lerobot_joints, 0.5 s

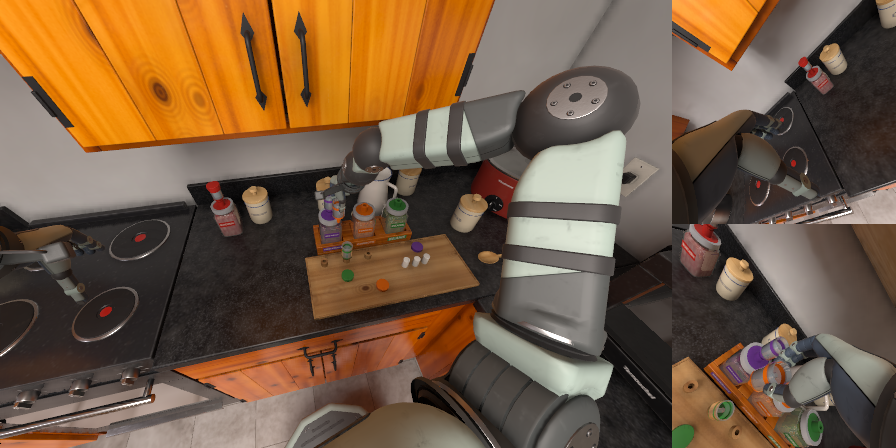R joints 145 31 30 108 43 1 -14, 551 -246 241, 0 0 -100, 99 -16 0, 25, tips 12 20 104, 20 57 105, 6 58 105, -8 35 48. L joints 170 35 31 119 48 -16 -18, 471 231 351, 0 0 -100, -100 0 0, 81, tips 13 10 103, 18 -89 104, 3 -89 105, -11 -90 102. Torso joints 826. Base. Camera 126 -35 669, 62 -29 -73, -43 -90 0
{"right_j1.pos": 145.4, "right_j2.pos": 31.0, "right_j3.pos": 29.8, "right_j4.pos": 108.5, "right_j5.pos": 42.7, "right_j6.pos": 0.7, "right_j7.pos": -13.5, "right_grip.pos": 31, "right_thumb_x.pos": 12.1, "right_thumb_y.pos": 19.5, "right_thumb_z.pos": 104.2, "right_index_x.pos": 19.9, "right_index_y.pos": 57.3, "right_index_z.pos": 105.3, "right_middle_x.pos": 5.6, "right_middle_y.pos": 57.6, "right_middle_z.pos": 105.0, "right_ring_x.pos": -8.5, "right_ring_y.pos": 35.0, "right_ring_z.pos": 47.9, "left_j1.pos": 169.7, "left_j2.pos": 35.1, "left_j3.pos": 30.5, "left_j4.pos": 118.8, "left_j5.pos": 47.5, "left_j6.pos": -16.0, "left_j7.pos": -18.4, "left_grip.pos": 100, "left_thumb_x.pos": 12.6, "left_thumb_y.pos": 10.3, "left_thumb_z.pos": 103.3, "left_index_x.pos": 17.7, "left_index_y.pos": -89.0, "left_index_z.pos": 104.3, "left_middle_x.pos": 3.4, "left_middle_y.pos": -89.5, "left_middle_z.pos": 105.3, "left_ring_x.pos": -10.6, "left_ring_y.pos": -90.1, "left_ring_z.pos": 102.1, "t1.pos": 825.9, "forward.pos": 0.0, "left.pos": 0.0, "turn_left.pos": 0.0}

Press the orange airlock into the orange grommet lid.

{"right_j1.pos": 144.1, "right_j2.pos": 36.5, "right_j3.pos": 22.2, "right_j4.pos": 94.9, "right_j5.pos": 39.7, "right_j6.pos": -5.2, "right_j7.pos": -24.0, "right_grip.pos": 12, "right_thumb_x.pos": 17.0, "right_thumb_y.pos": 57.4, "right_thumb_z.pos": 86.2, "right_index_x.pos": 17.5, "right_index_y.pos": 36.1, "right_index_z.pos": 97.1, "right_middle_x.pos": 4.2, "right_middle_y.pos": 38.3, "right_middle_z.pos": 96.0, "right_ring_x.pos": -8.5, "right_ring_y.pos": 35.8, "right_ring_z.pos": 47.1, "left_j1.pos": 169.8, "left_j2.pos": 35.1, "left_j3.pos": 30.5, "left_j4.pos": 118.8, "left_j5.pos": 47.6, "left_j6.pos": -16.0, "left_j7.pos": -18.4, "left_grip.pos": 100, "left_thumb_x.pos": 12.6, "left_thumb_y.pos": 10.3, "left_thumb_z.pos": 103.3, "left_index_x.pos": 17.8, "left_index_y.pos": -89.0, "left_index_z.pos": 104.3, "left_middle_x.pos": 3.4, "left_middle_y.pos": -89.5, "left_middle_z.pos": 105.3, "left_ring_x.pos": -10.6, "left_ring_y.pos": -90.1, "left_ring_z.pos": 102.1, "t1.pos": 825.9, "forward.pos": -0.1, "left.pos": 0.0, "turn_left.pos": 0.0}
